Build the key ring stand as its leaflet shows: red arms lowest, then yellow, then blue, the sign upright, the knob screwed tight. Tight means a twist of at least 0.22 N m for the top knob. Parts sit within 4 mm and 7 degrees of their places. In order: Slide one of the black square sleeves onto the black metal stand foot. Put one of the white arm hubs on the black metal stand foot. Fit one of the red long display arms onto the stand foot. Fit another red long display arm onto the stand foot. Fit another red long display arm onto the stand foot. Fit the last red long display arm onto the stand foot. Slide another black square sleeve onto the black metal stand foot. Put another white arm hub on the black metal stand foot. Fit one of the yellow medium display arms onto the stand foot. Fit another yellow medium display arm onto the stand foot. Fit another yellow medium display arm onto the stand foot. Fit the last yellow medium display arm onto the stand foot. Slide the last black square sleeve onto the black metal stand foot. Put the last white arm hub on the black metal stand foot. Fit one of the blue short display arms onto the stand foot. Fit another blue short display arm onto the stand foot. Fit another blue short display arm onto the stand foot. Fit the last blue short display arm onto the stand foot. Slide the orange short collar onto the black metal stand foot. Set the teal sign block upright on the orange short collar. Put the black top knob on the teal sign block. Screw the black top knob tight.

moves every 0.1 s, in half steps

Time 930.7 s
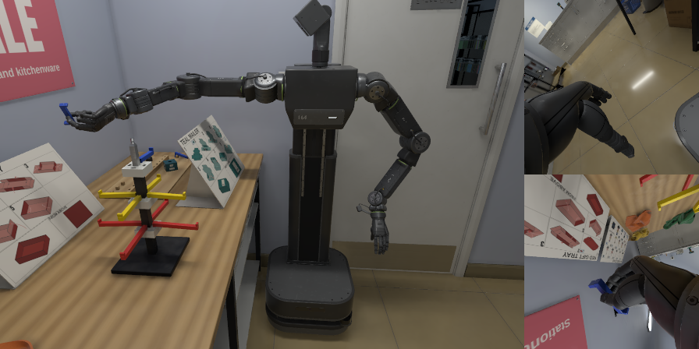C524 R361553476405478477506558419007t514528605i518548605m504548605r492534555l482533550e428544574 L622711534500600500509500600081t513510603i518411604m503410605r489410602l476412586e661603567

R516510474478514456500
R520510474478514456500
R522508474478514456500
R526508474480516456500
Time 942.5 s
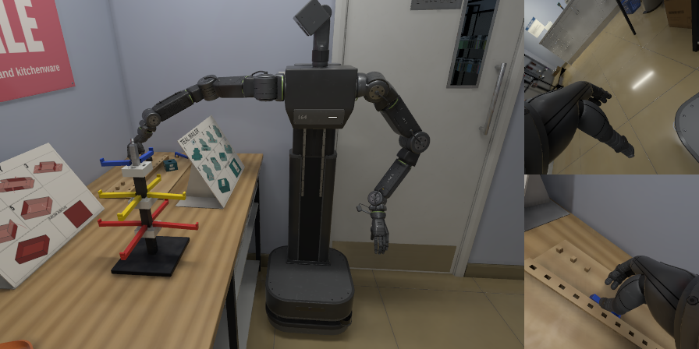C524 R361624577514597478401515504023t513521604i520557605m505557605r492534555l482533550e442551615 L622711535500600500509500600081t513510603i518411604m503410605r489410602l476412586e661603568

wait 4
R502498498
R502500496
hold
hold
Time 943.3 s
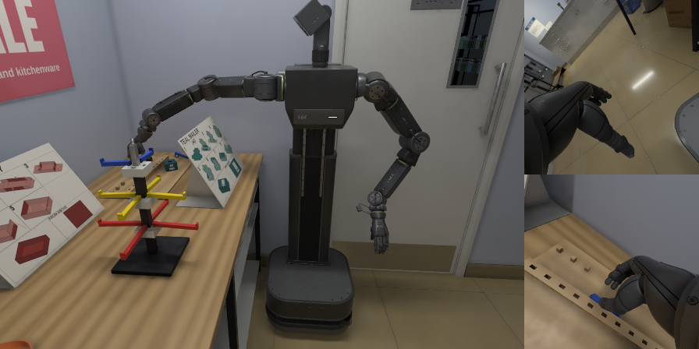C524 R361624577514597479401515504023t513521604i520557605m505557605r492534555l482533550e442551615 L622711534500600500509500600081t513510603i518411604m503410605r489410602l476412586e661603568

hold
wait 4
R502516500
R504538500500498500500
R504558498
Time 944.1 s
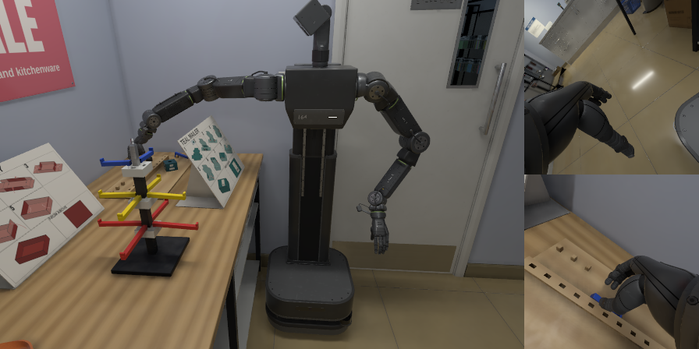C524 R361626577514597478401515503023t513521604i520557605m505557605r492534555l482533550e441552614 L622711534500600500509500600081t513510603i518411604m503410605r489410602l476412586e661603568

R504568500
R502564498
R502552500
R502532500
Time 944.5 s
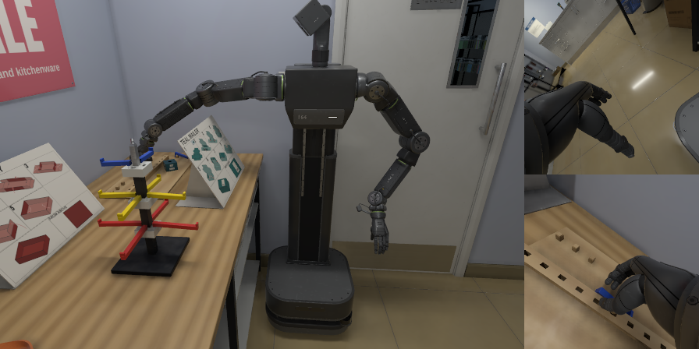C524 R361637577514597478401515503023t513521604i520557605m505557605r492534555l482533550e440558611 L621711534500600500509500600081t513510603i518411604m503410605r489410602l476412586e661603568

hold
hold
hold
hold
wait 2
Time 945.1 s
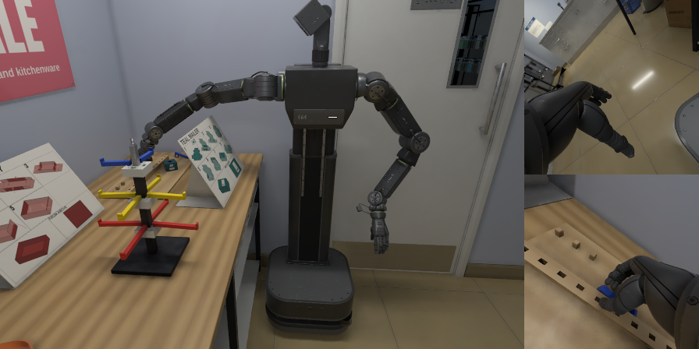C524 R361639577514597479401515503023t513521604i520557605m505557605r492534555l482533550e440559610 L622711534500600500509500600081t513510603i518411604m503410605r489410602l476412586e661603568

hold
Rt501508500i498493500m499491500
hold
Ri498492500
Rt500507500m499496500
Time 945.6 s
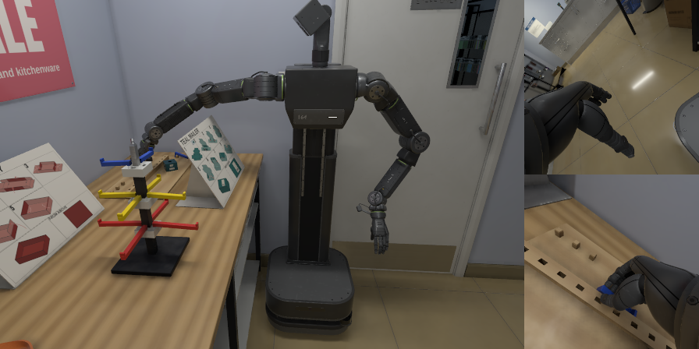C524 R361639577514597479401515503010t514528605i518551606m504550606r492534555l482533550e440559610 L622711534500600500509500600081t513510603i518411604m503410605r489410602l476412586e661603568

Rt500507500i499494499m499494498
Rt499509499i500492498m499492497
Rt499510498i500490497m500491496
Rt500510497i500489496m501490495
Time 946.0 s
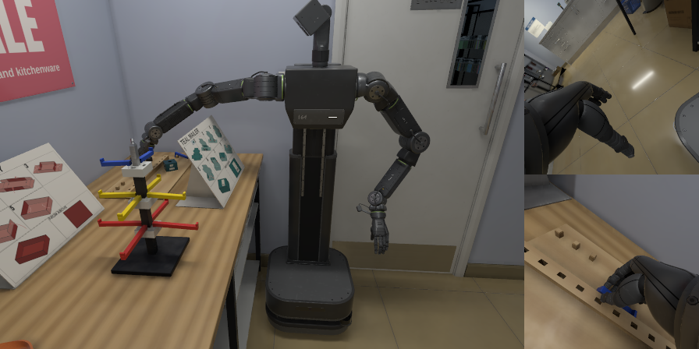C524 R361639577514597479401515503008t513528606i518549606m502549606r492534555l482533550e440559610 L622711534500600500509500600081t513510603i518411604m503410605r489410602l476412586e661603568

Rt500510496m502489494
Rt499507496i499491497
Rt498507496i499492497m502490494
Rt499509495i498493497
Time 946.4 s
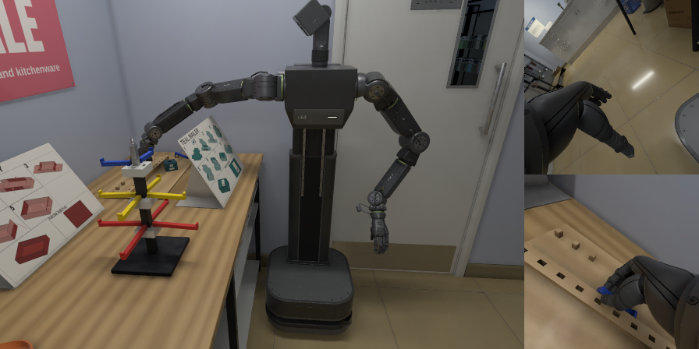C524 R361639577514597478401515503008t513527604i518547606m504547605r492534555l482533550e440559610 L621711534500600500509500600081t513510603i518411604m503410605r489410602l476412586e661603568

Rt499512494i498495497
hold
R504496500
R504478500t499500502i502501501m498501501
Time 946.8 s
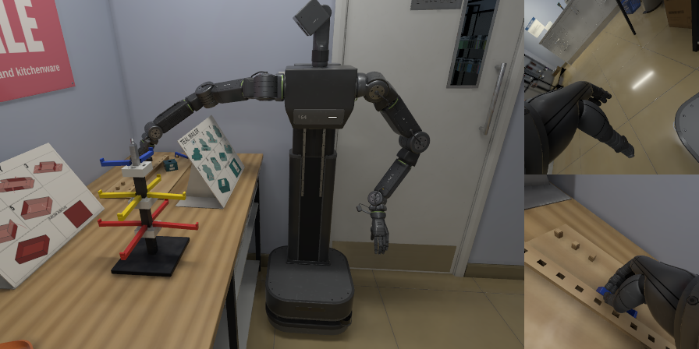C524 R361639577514597479401515503003t511531602i516547604m505547604r492534555l482533550e440559610 L622711534500600500509500600081t513510603i518411604m503410605r489410602l476412586e661603568

R506458498t499499503i503501502m497501502
R512438498500498496500i503500501m497502503
R520430494500498492500i501500500m499501501
R536430486500498490500m501500500
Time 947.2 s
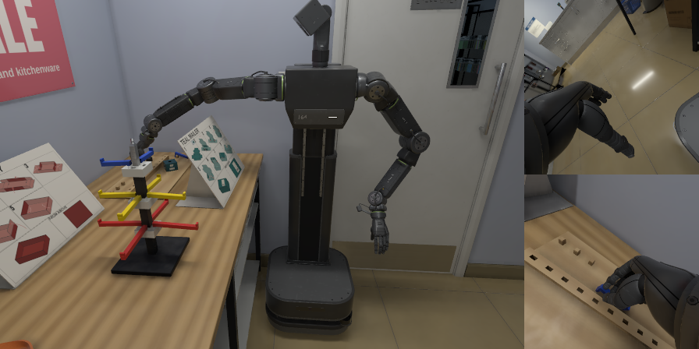C524 R363630576516596479402517502005t511530605i519547606m502549607r492534555l482533550e441554613 L622711534500600500509500600081t513510603i518411604m503410605r489410602l476412586e661603568

R548436478500500492500i499501500m501499499
R554448476500500494500i499500500m501499499
R548464478500502496500i499500500
R534480484e512486518
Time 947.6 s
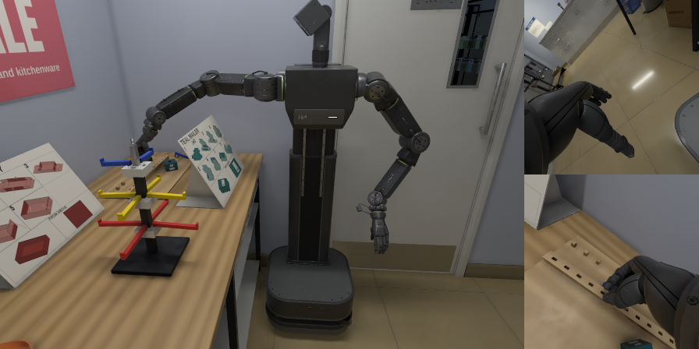C524 R370622573519596479402520503004t511531605i518548606m503548605r492534555l482533550e444547618 L622711534500600500509500600081t513510603i518411604m503410605r489410602l476412586e661603568

hold
R508496496
hold
hold
hold
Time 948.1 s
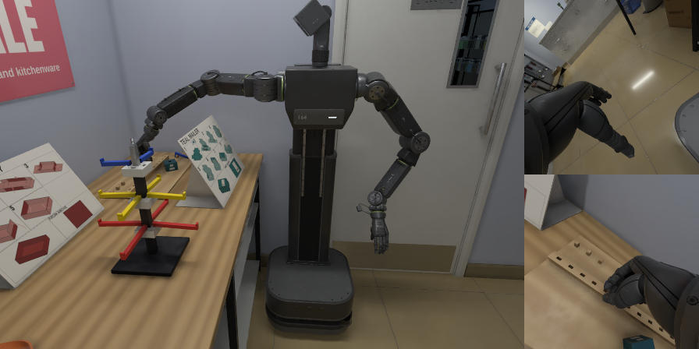C524 R372621572520596479402521503004t511531605i518548606m503548605r492534555l482533550e445546619 L622711534500600500509500600081t513510603i518411604m503410605r489410602l476412586e661603568

R486502506500500502500t502495500i502505500m502506500
R468506512500500504500t502491500i502509500m502510500
R450510518500500508500
R440512522500500508500m501505500
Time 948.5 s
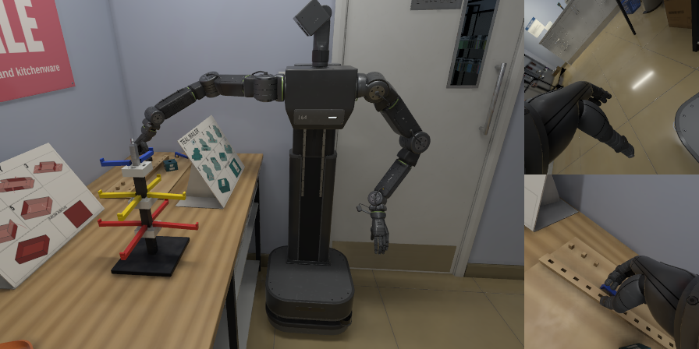C524 R367623574518596478402519503021t512523605i520556605m505557605r492534555l482533550e443548617 L622711534500600500509500600081t513510603i518411604m503410605r489410602l476412586e661603568

R444510522500500508500
R456506518500500508500
R472502510
hold
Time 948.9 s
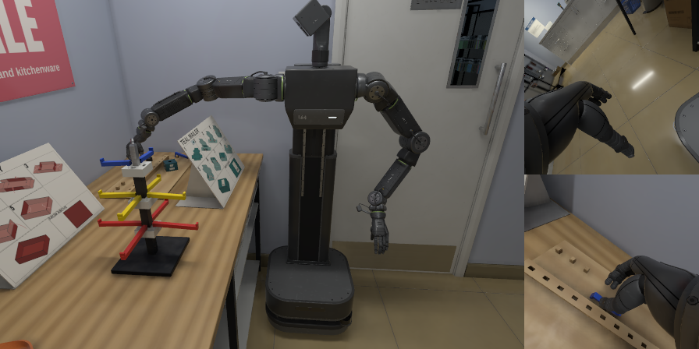C524 R359624577515597478401516503023t512522605i520557606m505557605r492534555l482533550e441552614 L621711534500600500509500600081t513510603i518411604m503410605r489410602l476412586e661603568

hold
hold
hold
R502498500
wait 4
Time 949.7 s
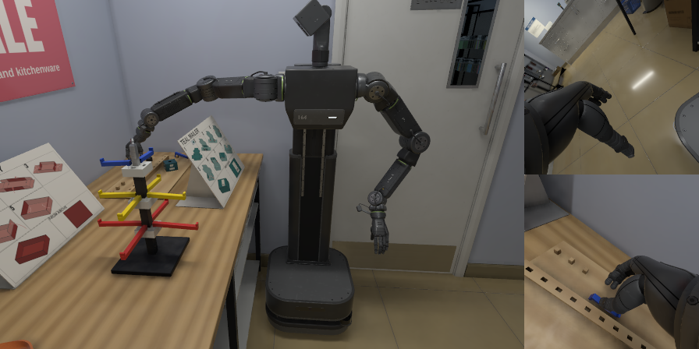C524 R359624577514597479401515503023t512522605i520557606m505557605r492534555l482533550e441552613 L622711534500600500509500600081t513510603i518411604m503410605r489410602l476412586e661603568

R502518500
R504540498
R504560498
R504570498
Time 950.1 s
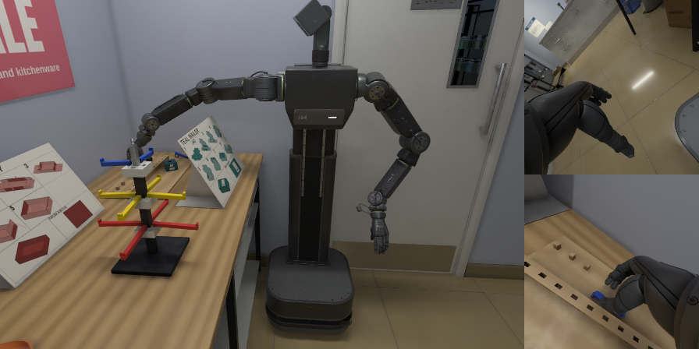C524 R359631577514597478401515503023t512522605i520557606m505557605r492534555l482533550e440554612 L622711534500600500509500600081t513510603i518411604m503410605r489410602l476412586e661603568

R502564498
R502550498
R502530500
R502514500
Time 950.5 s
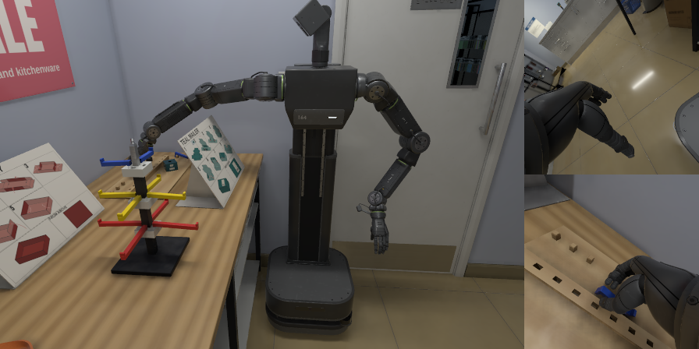C524 R359639577514597478401515503023t512522605i520557606m505557605r492534555l482533550e439559609 L621711534500600500509500600081t513510603i518411604m503410605r489410602l476412586e661603568

R502504500502500500500
hold
hold
hold
hold
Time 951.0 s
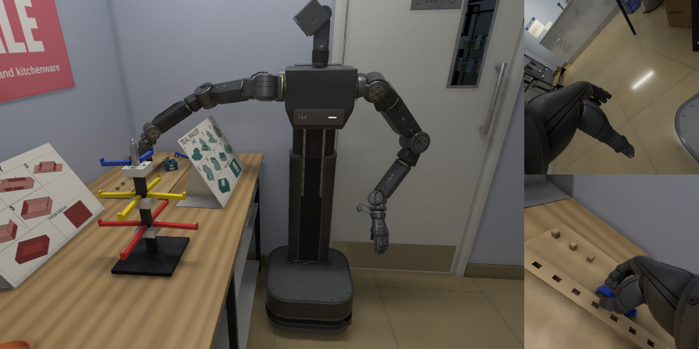C524 R359639577514597479401515503023t512522605i520557606m505557605r492534555l482533550e439559609 L622711534500600500509500600081t513510603i518411604m503410605r489410602l476412586e661603568

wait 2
Rt501508500i498493500m498491500
hold
Ri498492500
Rt500505500
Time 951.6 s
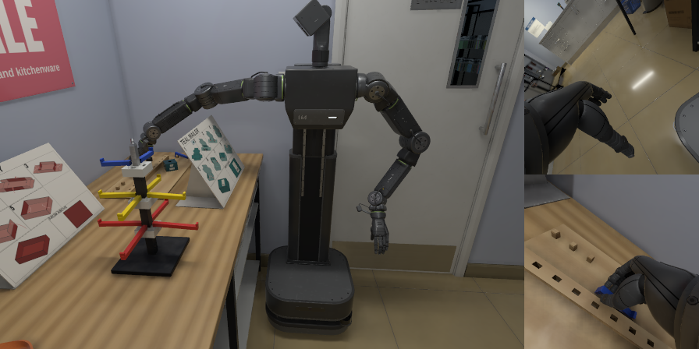C524 R359639577514597479401515503010t513527605i518550606m503550606r492534555l482533550e439559609 L622711534500600500509500600081t513510603i518411604m503410605r489410602l476412586e661603568

Rt500506499i500496499m500496499
Rt500508498i500495498m500495498
Rt500509497i500493498m500493498
Rt500511496i500492497m500493497
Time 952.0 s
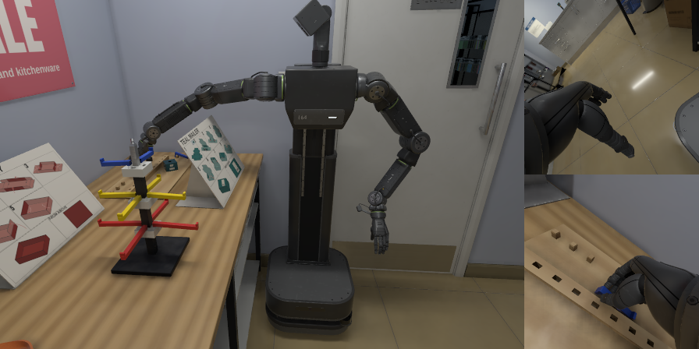C524 R359639577514597479401515503008t513528605i518549606m503548606r492534555l482533550e439559609 L622711534500600500509500600081t513510603i518411604m503410605r489410602l476412586e661603568

Rt500512495i500491497m500493497
Rt500514495
hold
hold
R494498500
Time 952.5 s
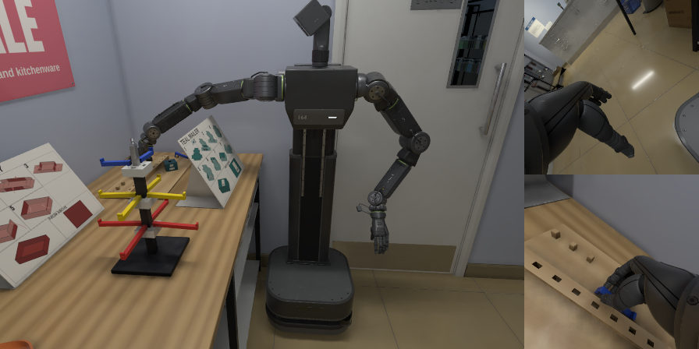C524 R359639577514597479401515503007t513527605i519548605m503547605r492534555l482533550e439559609 L622711534500600500509500600081t513510603i518411604m503410605r489410602l476412586e661603568

R488498500
R482496500
R480498502
R480498502
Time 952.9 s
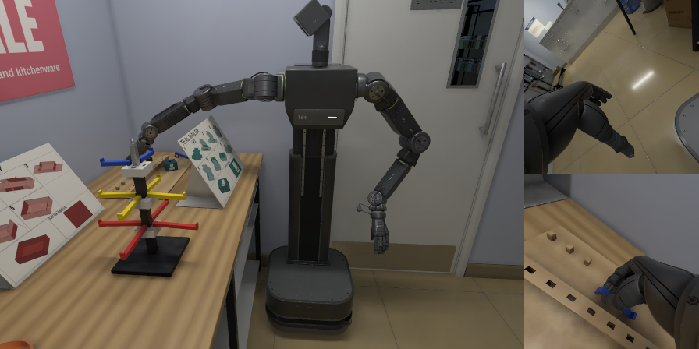C524 R356639577514597479401515503007t513527605i519548605m503547605r492534555l482533550e438561607 L622711534500600500509500600081t513510603i518411604m503410605r489410602l476412586e661603568

R480500502
hold
hold
hold
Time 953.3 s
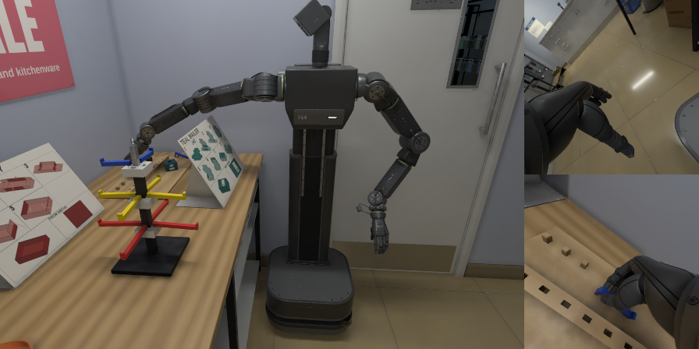C524 R354639577514597479401515503007t513527605i519548605m503547605r492534555l482533550e437563604 L622711534500600500509500600081t513510603i518411604m503410605r489410602l476412586e661603568

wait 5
Rt499501500i499500500m501500500
Rt501500500i500499500m500499500
Rt500499500i500501500m500501500
Rt500499500i500501500m499501500
Rt500499500i500502500m499503500
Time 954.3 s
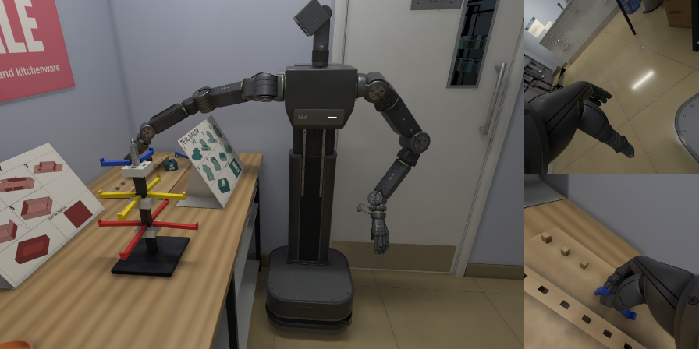C524 R354639578514597479401515503011t513525605i518549606m502549606r492534555l482533550e437563604 L622711534500600500509500600081t513510603i518411604m503410605r489410602l476412586e661603568

Rt500498500i500503500m499503500
R502498500504502504500t500494500i500508500m501508500
R504500502508502506500t499496500i501507500m502507500
R506500504512502508500
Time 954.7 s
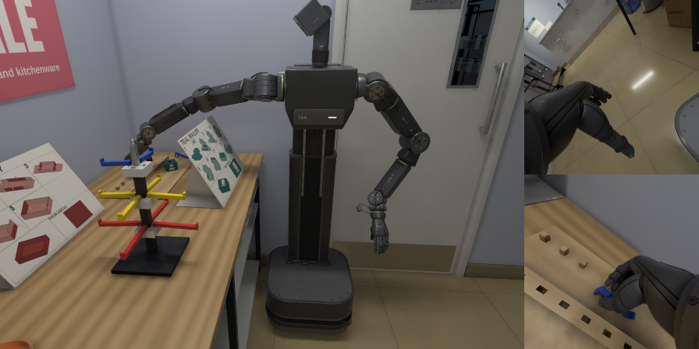C524 R354639578512597481401513504023t513521605i519556606m503556606r492534555l482533550e437562604 L622711534500600500509500600081t513510603i518411604m503410605r489410602l476412586e661603568

R506500504512504508500t500500499m502502500
R506500504514504508500
R506502504514504508500
R508502504514504508500
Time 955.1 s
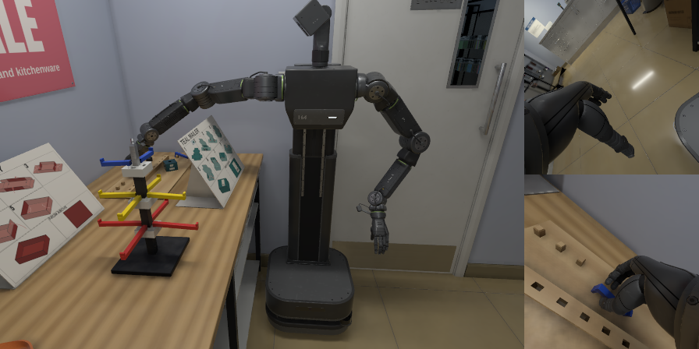C524 R354640579508599489401508507023t513521604i519557606m505557606r492534555l482533550e436558604 L622711534500600500509500600081t513510603i518411604m503410605r489410602l476412586e661603568

R508502504514504508500
R508502504514504510500
R508502504514504510500
R506502504512504508500
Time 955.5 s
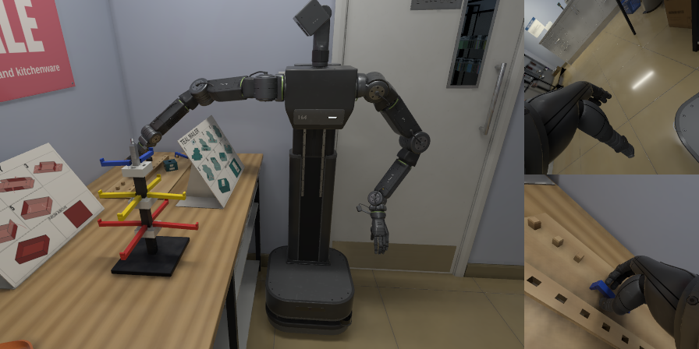C524 R355640580503600496401503510023t513521604i519557606m505557606r492534555l482533550e435554603 L622711534500600500509500600081t513510603i518411604m503410605r489410602l476412586e661603568

R506500502510502508500
R504498502508502506500
hold
hold
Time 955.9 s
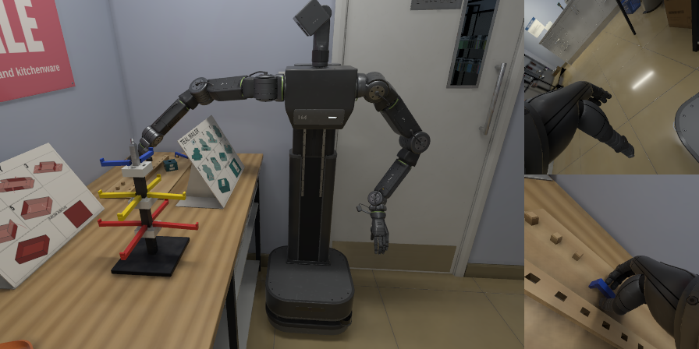C524 R356641580500600500401500511023t513521604i519557606m505557606r492534555l482533550e435553603 L622711534500600500509500600081t513510603i518411604m503410605r489410602l476412586e661603568

hold
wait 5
Rt500509500i498492500m499491499
hold
Ri499492500m499492500
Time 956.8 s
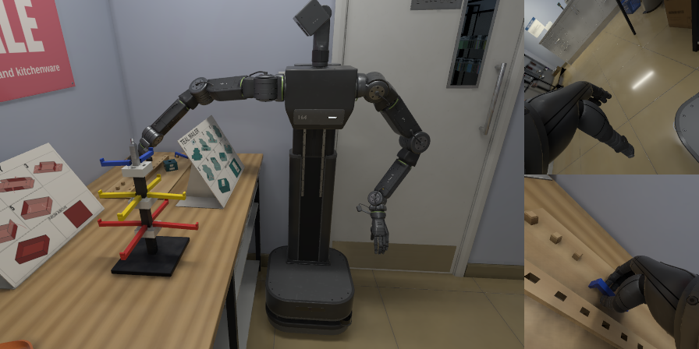C524 R356640581500600501401500511012t513527604i518552606m504551605r492534555l482533550e435553603 L622711534500600500509500600081t513510603i518411604m503410605r489410602l476412586e661603568

Ri500496499
Rt500504500i500496499m499496500
Rt500506500i500494498m499495499
Rt500508499i499493498m500495498
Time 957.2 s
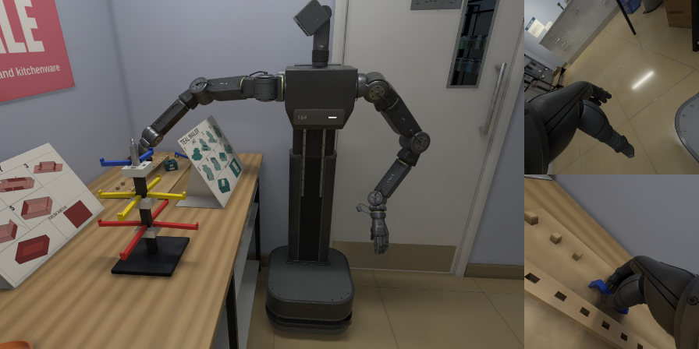C524 R356640580500600501401500511009t513527605i518549606m503548606r492534555l482533550e435553603 L622711534500600500509500600081t513510603i518411604m503410605r489410602l476412586e661603568

R502500500t501510498i499492497m500495497
Rt501513496i499492497m501495496
Rt501515494m501496496
hold
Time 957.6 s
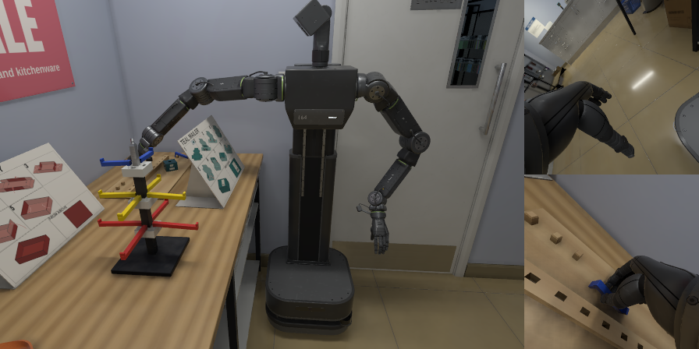C524 R356640580500600501401500511007t513528605i517548605m503547604r492534555l482533550e435553603 L622711534500600500509500600081t513510603i518411604m503410605r489410602l476412586e661603568

hold
Rt499503499i501500500m500500502
Rt499504499i501499500
R502496500t499506499i501498500m500498502
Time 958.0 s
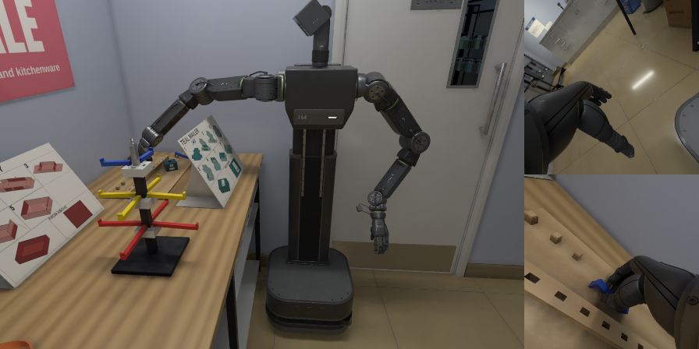C524 R356641581500600501401500511009t513528605i518550606m503549606r492534555l482533550e435553603 L622711534500600500509500600081t513510603i518411604m503410605r489410602l476412586e661603568

R502482500t499507499i500495499m500496501
R502464500t500509498i499493498m500495499
R502442500t500510498i499492497m501494496
R502428500
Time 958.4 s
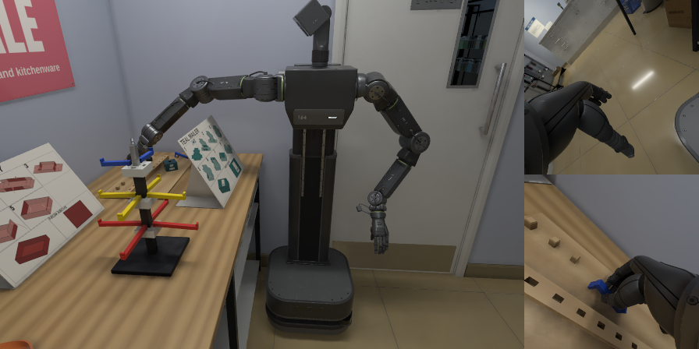C524 R356636581500600501401500511008t512528605i518548606m503549607r492534555l482533550e436551605 L621711534500600500509500600081t513510603i518411604m503410605r489410602l476412586e661603568

R502424498
R502428498t500504498i499500500m499499498
R502442498t500506496m499499497
R502454498t501508495i498500500m498498497
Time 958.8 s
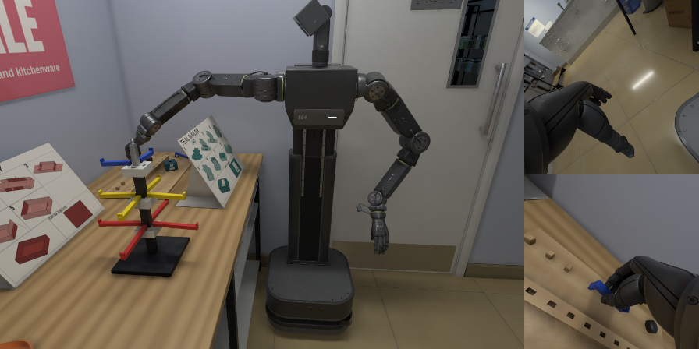C524 R356625581500600501401500511009t512528605i518549606m503549605r492534555l482533550e438547609 L622711534500600500509500600081t513510603i518411604m503410605r489410602l476412586e661603568

R502472500t501510494i499499499m499497497
R502484500t502511495i500496498m500495498
Rt501511498i501494498m502494500
hold
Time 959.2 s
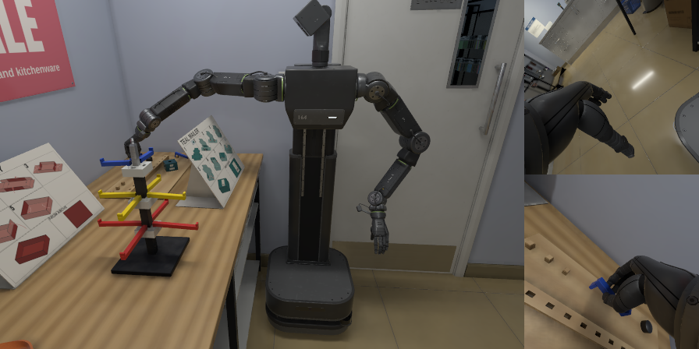C524 R356622581500600501401500511007t513530602i517551606m502549605r492534555l482533550e439545610 L622711534500600500509500600081t513510603i518411604m503410605r489410602l476412586e661603568

hold
hold
hold
R502488500e500492500 L502490500e500490496
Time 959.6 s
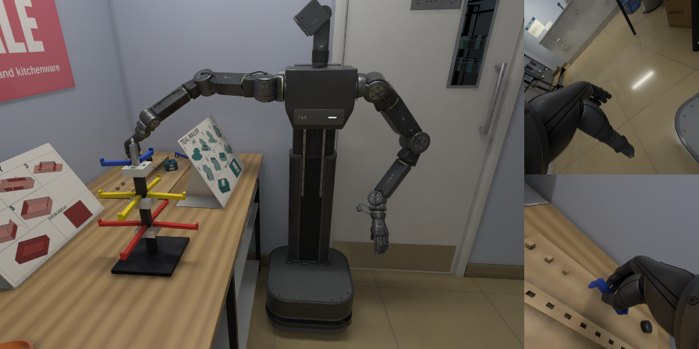C524 R356622581500600501401500511007t513530604i518550606m503549606r492534555l482533550e439545610 L622711534500600500509500600081t513510603i518411604m503410605r489410602l476412586e661603568

R502472500e500476500 L502474500e500474496
R502454500e500458500 L502456500e502456498
R502438500e502446502 L500442500e506444500
R502434500e502442502 L500436500e506440500
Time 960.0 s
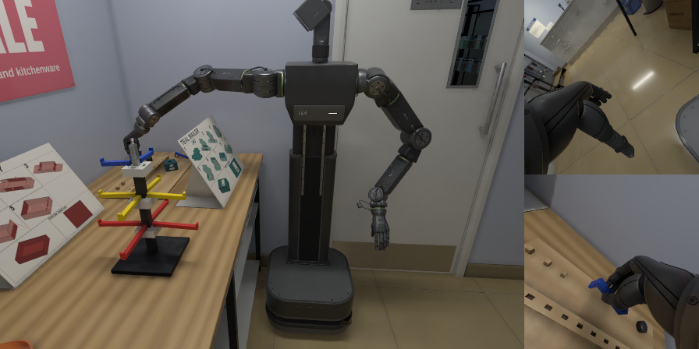C524 R356616581500600501401500511007t513530604i518550606m503549606r492534555l482533550e439540611 L622705535500600500509500600081t513510603i518411604m503410605r489410602l476412586e661598567

R502436498e502442502 L500438498e504440500
R502440498e500444500 L502442498e500442500
R502448498e498446498 L502450500e494448500
R502462500e498456496 L502466500e490460500
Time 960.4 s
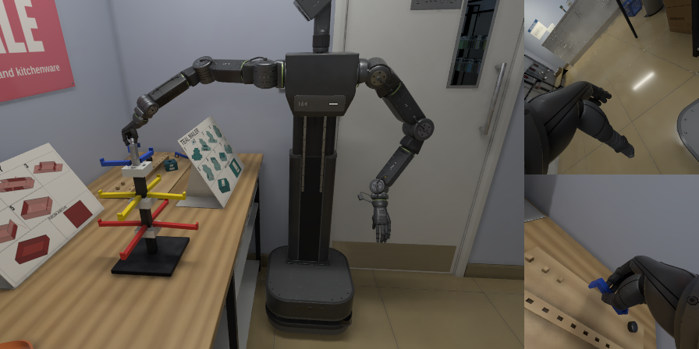C524 R356606580500600501401500511007t513530604i518550606m503549606r492534555l482533550e439531611 L622696534500600500509500600081t513510603i518411604m503410605r489410602l476412586e662588567

L500482500
hold
hold
R502496498
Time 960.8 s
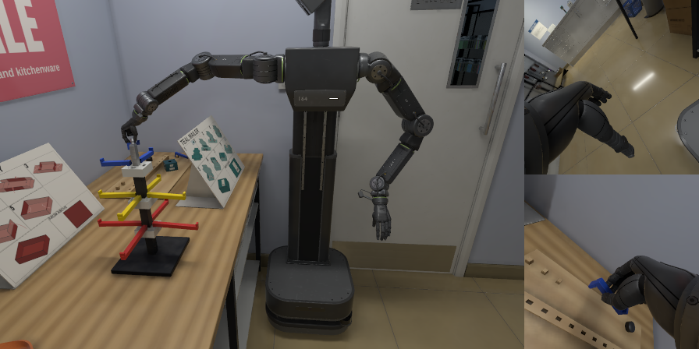C524 R356604581500600501401500511007t513530604i518550606m503549606r492534555l482533550e439527610 L621694534500600500509500600081t513510603i518411604m503410605r489410602l476412586e661585567

hold
hold
B502500500
B509500500
B518500500
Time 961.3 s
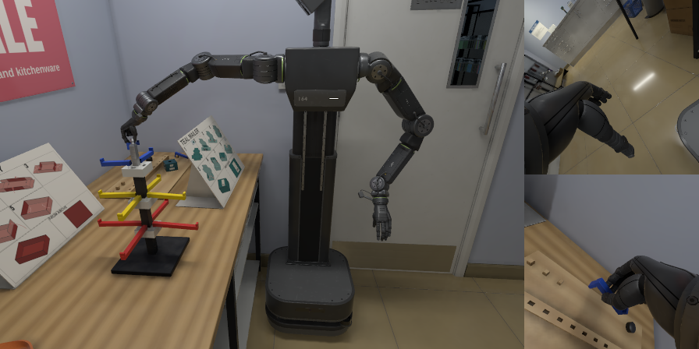C524 R355604579500600500401500511007t513530604i518550606m503549606r492534555l482533550e439527609 L621693533500600500509500600081t513510603i518411604m503410605r489410602l476412586e661585566

B528500500
B537500500
B545500500
B551501500
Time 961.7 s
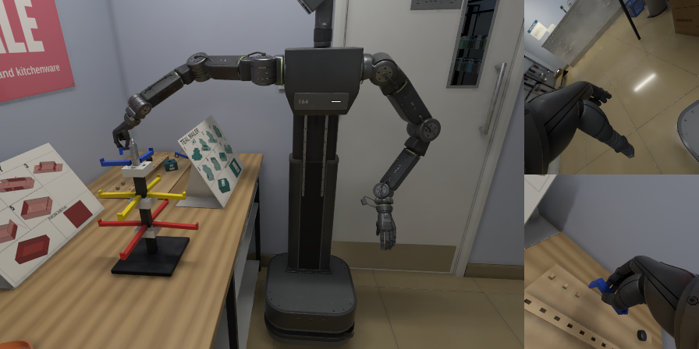C524 R354604561500600501401500511007t513530604i518550606m503549606r492534555l482533550e437527593 L620694515500600500509500600081t513510603i518411604m503410605r489410602l476412586e659585550

B557501500
B561500500
B564500501
B566500501
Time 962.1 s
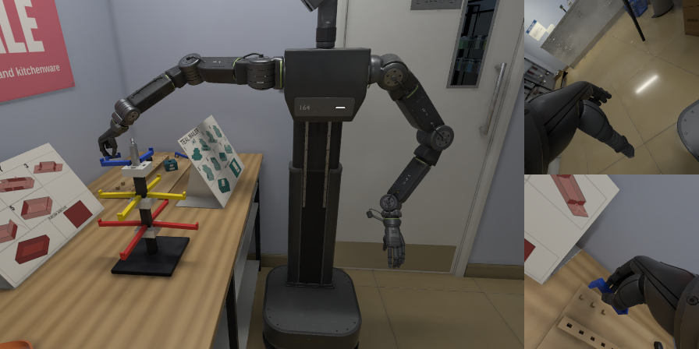C524 R351604533500600501401500511007t513530604i518550606m503549606r492534555l482533550e435527567 L617694488500600500509500600081t513510603i518411604m503410605r489410602l476412586e657585524

B567500500
B566500500
B563501500
B558501500
